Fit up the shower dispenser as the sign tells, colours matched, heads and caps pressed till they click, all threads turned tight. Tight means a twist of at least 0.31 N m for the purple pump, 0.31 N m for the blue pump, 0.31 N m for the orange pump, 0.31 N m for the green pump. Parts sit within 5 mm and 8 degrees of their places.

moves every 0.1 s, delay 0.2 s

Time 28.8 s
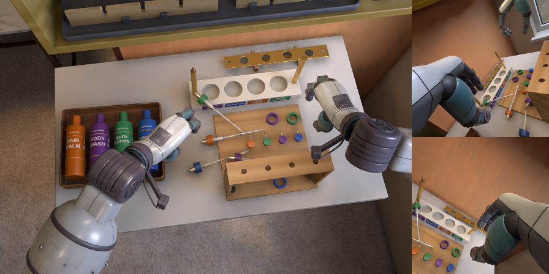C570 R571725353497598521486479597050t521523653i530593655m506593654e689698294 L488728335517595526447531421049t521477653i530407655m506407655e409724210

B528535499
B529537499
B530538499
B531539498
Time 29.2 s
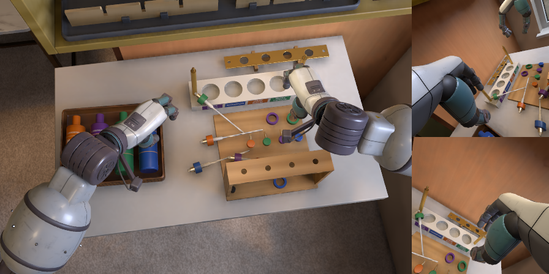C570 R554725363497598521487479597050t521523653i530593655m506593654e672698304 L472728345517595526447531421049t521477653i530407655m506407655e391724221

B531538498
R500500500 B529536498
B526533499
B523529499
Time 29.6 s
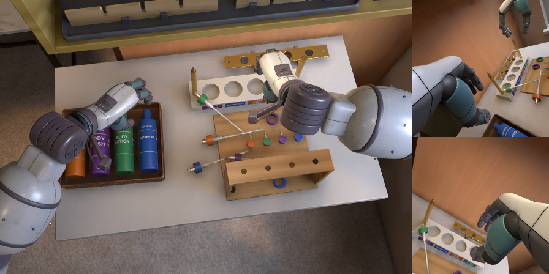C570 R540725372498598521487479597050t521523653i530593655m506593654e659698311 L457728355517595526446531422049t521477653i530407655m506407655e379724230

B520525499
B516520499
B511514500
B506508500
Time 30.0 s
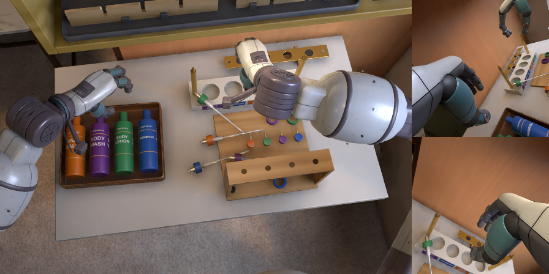C570 R527725380498598520487479597050t521523653i530593655m506593654e644698320 L444728363518595525446531422049t521477653i530407655m506407655e363724240

hold
hold
hold
hold
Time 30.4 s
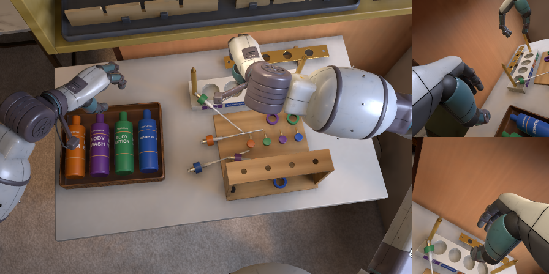C570 R525725381498598521487479597050t521523653i530593655m506593654e642698322 L442728364518595525446531422049t521477653i530407655m506407655e361724241

hold
hold
hold
hold
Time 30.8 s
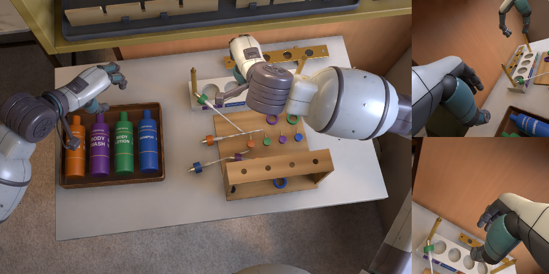C570 R525725381498598521487479597050t521523653i530593655m506593654e642698321 L442728364518595525446531422049t521477653i530407655m506407655e361724241

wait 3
R500501500
L500501500
Re500497499 Le500496498
Re501495499 Le500493497
R500500500e501493499 Le500491497
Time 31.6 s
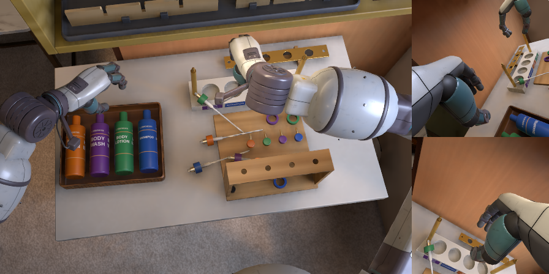C570 R525726381498598521487479597050t521523653i530593655m506593654e642698322 L442728364517595525446531422049t521477653i530407655m506407655e361724241

Re501493499 Le500491497
Re501493498 Le500490496
Re501491498 Le500488495
Re501490498 L500501500e500487495
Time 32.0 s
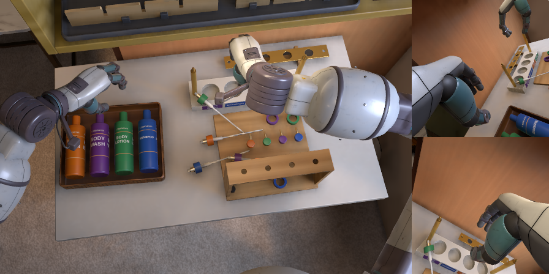C570 R525725381498598521487479597050t521523653i530593655m506593654e643695321 L442729364517595525446531422049t521477653i530407655m506407655e361721240

Re501489498 Le500486495
Re501490498 Le500486495
Re501489498 Le500485495
Re501489498 Le500485495
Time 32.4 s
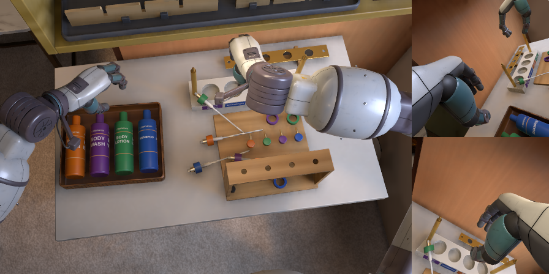C570 R525726381498598520487479597050t521523653i530593655m506593654e643691320 L443729364517595525446531422049t521477653i530407655m506407655e361716238

R500501500e501489498 Le500485495
Re501489498 Le500485495
Re500488498 Le500483495
Re500488498 L500501500e500484495
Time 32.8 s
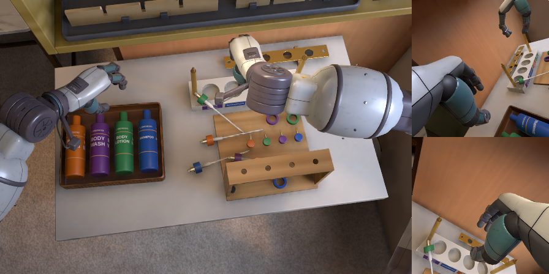C570 R525726381498598521487479597050t521523653i530593655m506593654e643686319 L442729364517595525446531422049t521477653i530407655m506407655e361708236

Re500487498 Le501483496
Re500486498 Le501482496
Re500485498 Le501481496
Re499485498 Le501480497
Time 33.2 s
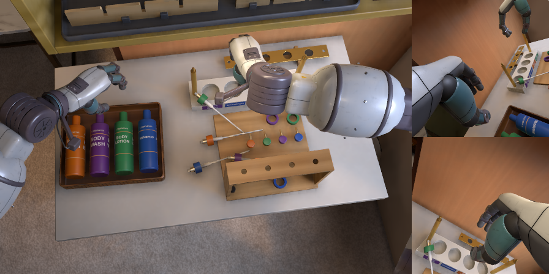C570 R525726381498598520487479597050t521523653i530593655m506593654e644682319 L442729364518595525446531422049t521477653i530407655m506407655e361703235

Re499487498 Le501482497
Re499487497 Le501483497
Re499484497 L500499500e502482497
Re498482496 Le502479497
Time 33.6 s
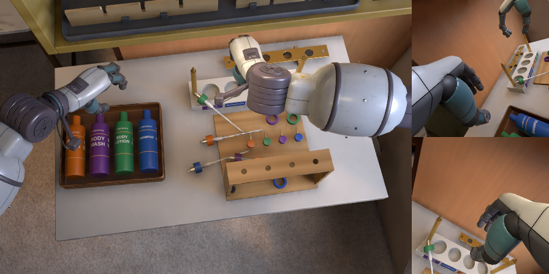C570 R525726381498598520487479597050t521523653i530593655m506593654e643676318 L442729364517595525446531422049t521477653i530407655m506407655e362695233

R500500500e498485497 L500500499e502482498
Re498488497 Le502486498
R500500500
Re499492498 L500498501e501491499
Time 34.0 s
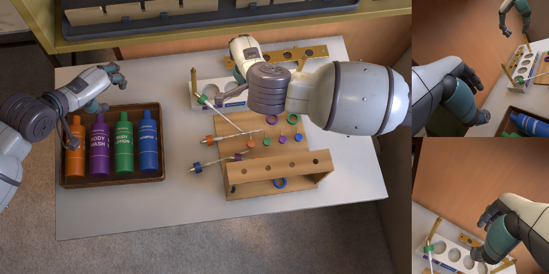C570 R525725381498598521487479597050t521523653i530593655m506593654e643669316 L442728365517595526446531422049t521477653i530407655m506407655e362688232

L500500500e501493500
L500495501e500493498
Le500499499
R500499500
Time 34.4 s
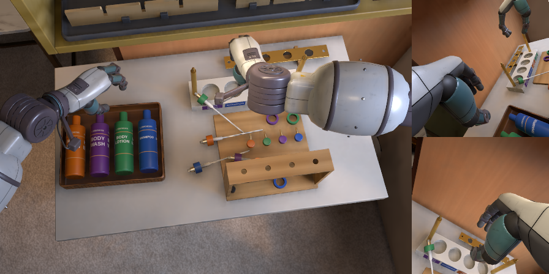C570 R525725382498598521487479597050t521523653i530593655m506593654e642666316 L442728365518595526446531422049t521477653i530407655m506407655e363684232

hold
hold
hold
Li500499500
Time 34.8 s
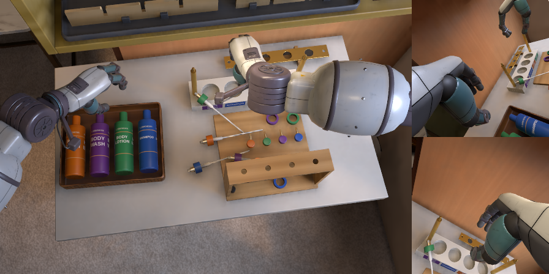C570 R525726381498598520487479597050t521523653i530593655m506593654e642666316 L443729364517595525446531422049t521477653i530407655m506407655e363684232

Lt500506501i499492501m500507496
Lt500518502i496480502m500523481
Lt501526501i494475500m502535459
Lt501527498i494477497m502529452
Lt501519496i496483496m502514466
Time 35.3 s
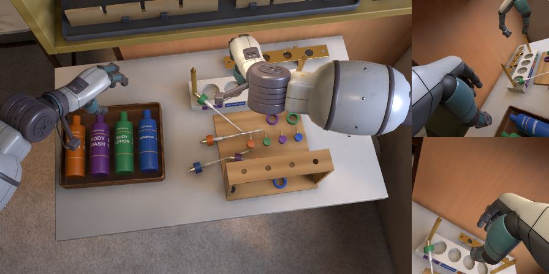C570 R525725381498598520487479597050t521523653i530593655m506593654e642666315 L443728364517595525446531422064t521495655i526387657m506433632e363684232

Lt500510497m501501482
Lm500500491
Lm500500495
hold
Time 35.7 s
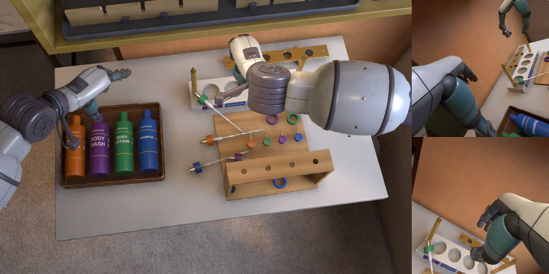C570 R525725381498598520487479597050t521523653i530593655m506593654e642666315 L443728364517595525446531422085t522513652i522370653m508445597e363684232

hold
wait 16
R508500500500497500500 L505502501500500501500t500493502i500502501
R518499501500494500500 L511505502499500503500t500489502i500505502
R536498502501489500500e539500474 L523510504498500505500t500487501i499508502
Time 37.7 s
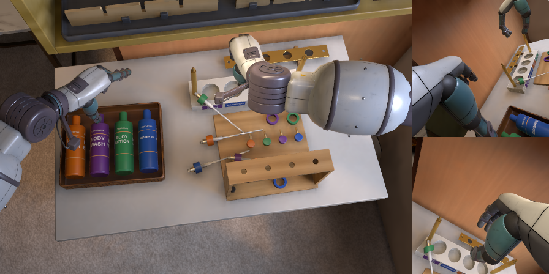C570 R525725381498598520487479597050t521523653i530593655m506593654e642666315 L442728364517595525446531422085t521513652i522370653m508446593e363684232

R549498502501485500500e551499463 L533513506498500507500t500488500i499510501
R558498502501482500500e556500455 L542517506498500508500t500490500i500509500
R560499502501482500500e554503452 L544519505498500508500t500490500i500508499
R560500502501482501500e550503450 L544521504498499507500t500490500i500507499
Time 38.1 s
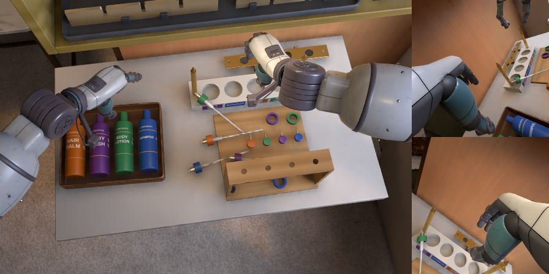C570 R543724382494598521468478592050t521523653i530593655m506593654e661666302 L454734367509597523443524421061t522496653i521384655m508446593e367686242

R560500503501483501500e545502450 L542522504498499505500t500489500i500509500
R560501503501484501500e538502453 L542522503499500504500t500490500i500510500
R560503503501485502500e531502457 L542522503499500503500t500491500i500510500
R559503504501488502500 L542523504499500504500t500492500i500510500
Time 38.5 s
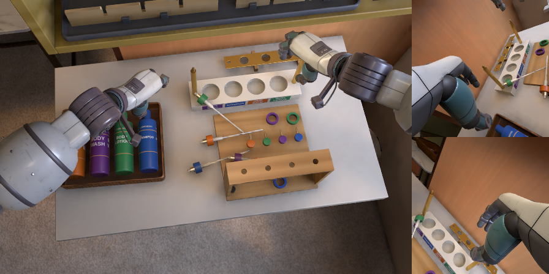C570 R566725383489597521447476582050t521523653i530593655m506593654e679667283 L471743368501598520443517420042t522483653i522395655m508446593e374690256

R559503505501491502500 L540525508499500504500t500493500i501510500
R559505505501492502500 L538528512499501505500t500498500i500505500e527514535
R559505506501492502500 L535528517499501506500t500498500i500505500e530512536
R559505505501493502500 L531527522499500507500t500499499i500504499e533510537
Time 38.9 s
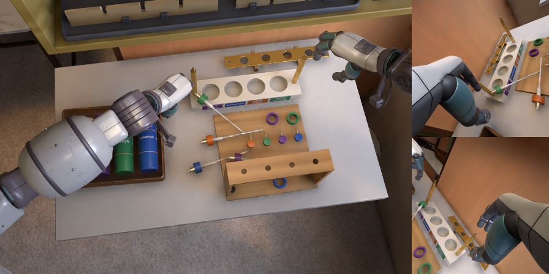C570 R590726385483596521437473572050t521523653i530593655m506593654e688669268 L487753371496598518441512420028t522475653i522407655m508446593e384696269

R558504505501493502500 L529528525498500507500t501486497i502515497m500500497
R556504505501493501500 L524527526498500507500t500499500i500502500m500500499
R552503505501493501500 L519524526499500507500t500492499i500507499m500500499
R540503504501495501500e503501493 L512517520500500505500t499506501i499495501m500500502
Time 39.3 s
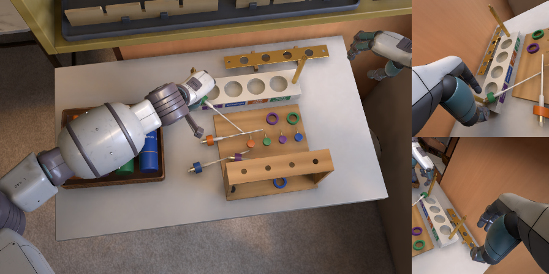C570 R613728387479595521430470565050t521523653i530593655m506593654e693673259 L499764380486598515440504420016t522467652i523416653m508446591e398700284

R526502502500497501500 L507511512500500503500
R512500501 L503504505i499495501
L500502501500500501500
R500500500 L500500500
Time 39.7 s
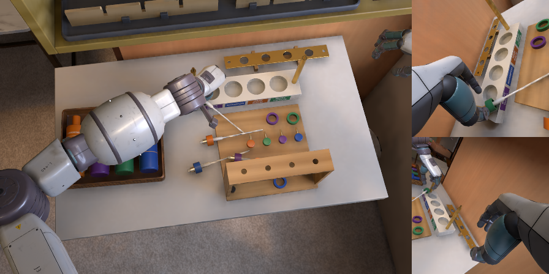C570 R625728388476595520428468562050t521523653i530593655m506593654e694674257 L502769386481597515440500420022t521472653i522412654m508446593e405701289

hold
hold
hold
L500500500
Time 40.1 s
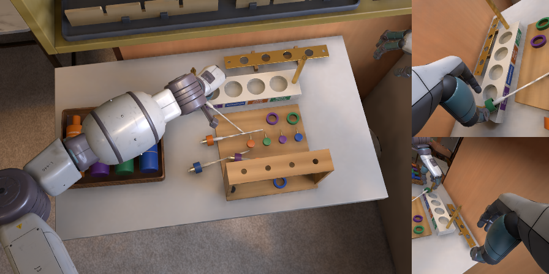C570 R625728388476595520428469562050t521523653i530593655m506593654e694674257 L502769387481597515440500420024t521473653i522411655m508446593e405702290

L499504501
L498510502
L496516502499501499500
L495520503
L495520503e501506498
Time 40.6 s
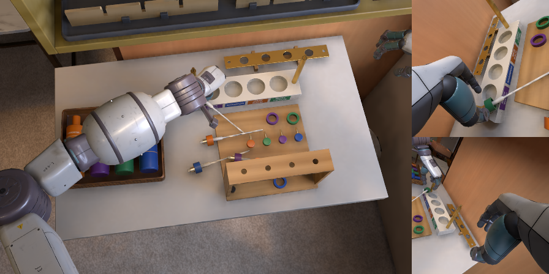C570 R625728388476595520428469562050t521523653i530593655m506593654e694674257 L502772387481597514440500420024t521473653i522411655m508446593e406703289

L497517502
L498509502
hold
hold
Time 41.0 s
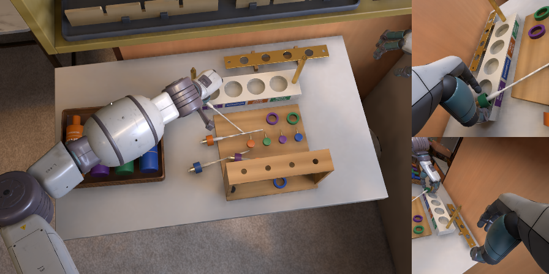C570 R625728388476595520428469562050t521523653i530593655m506593654e694674257 L500778388482597514440500420024t521473653i522411655m508446593e406705289

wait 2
Lt500498500i500501500
Lt500495500i500504500
hold
Lt500496500i500504500
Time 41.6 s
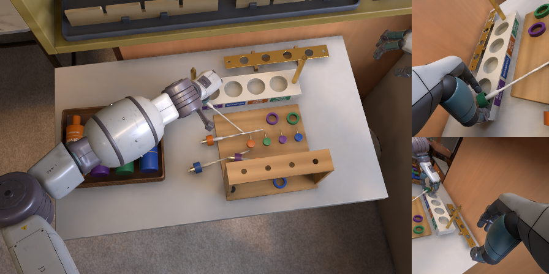C570 R625728388476595520428469562050t521523653i530593655m506593654e694674257 L500779388482597514440500420023t521472653i522412655m508446593e406706289

Lt500497500i500505500
Lt500497500i501505500
Lt500497500i501505500
Li500503499m500500499
